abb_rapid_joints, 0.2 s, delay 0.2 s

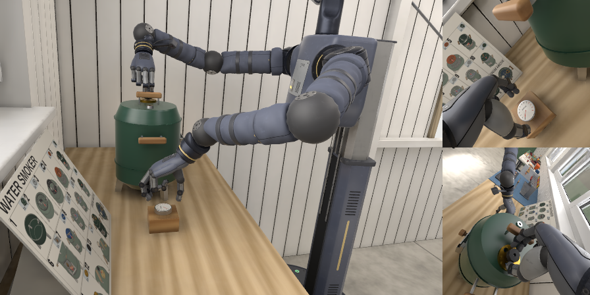R joints 82 19 -61 59 104 -87 -58, 610 -51 1077, -1 5 -100, -14 99 5, 28, tips 15 25 124, 23 69 126, 6 68 125, -10 40 65, -22 40 58. L joints 67 58 -94 110 33 -53 70, 528 236 843, 0 -1 -100, -100 7 0, 66, tips 15 -6 125, 23 -87 125, 6 -87 125, -10 -40 66, -22 -40 59. Torso joints 717. Base. Camera 474 1062 1251, -11 -95 -30, -99 9 8
T_ROB_R: MoveAbsJ [81.6,19.1,-61.4,59.1,104.0,-87.5,-58.4], vmax, fine, tool0;
T_ROB_R: g_MoveTo 28.3;
T_ROB_R: Set_thumb [14.9,25.0,124.3];
T_ROB_R: Set_index [23.4,69.0,125.6];
T_ROB_R: Set_middle [6.0,67.6,125.1];
T_ROB_R: Set_ring [-9.5,39.8,65.1];
T_ROB_R: Set_little [-21.9,39.6,58.1];
T_ROB_L: MoveAbsJ [66.6,57.9,-94.4,110.5,32.8,-53.0,69.7], vmax, fine, tool0;
T_ROB_L: g_MoveTo 65.5;
T_ROB_L: Set_thumb [15.1,-6.1,124.7];
T_ROB_L: Set_index [23.4,-86.5,125.3];
T_ROB_L: Set_middle [6.5,-86.8,125.4];
T_ROB_L: Set_ring [-9.9,-39.8,65.6];
T_ROB_L: Set_little [-21.6,-39.5,59.2];
Set_torso [716.9];
Set_base [0.0,0.0,0.0];

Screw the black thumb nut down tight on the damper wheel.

T_ROB_R: MoveAbsJ [82.2,17.7,-61.4,56.5,104.4,-89.5,-61.6], vmax, fine, tool0;
T_ROB_R: g_MoveTo 29.4;
T_ROB_R: Set_thumb [15.0,25.2,124.4];
T_ROB_R: Set_index [23.4,68.9,125.6];
T_ROB_R: Set_middle [6.1,69.1,125.4];
T_ROB_R: Set_ring [-9.5,40.0,65.5];
T_ROB_R: Set_little [-20.9,38.6,59.6];
T_ROB_L: g_MoveTo 65.4;
T_ROB_L: Set_thumb [15.2,-6.1,124.7];
T_ROB_L: Set_index [23.4,-86.7,125.3];
T_ROB_L: Set_middle [5.8,-86.7,125.4];
T_ROB_L: Set_ring [-9.9,-39.7,65.6];
T_ROB_L: Set_little [-21.7,-39.7,58.6];
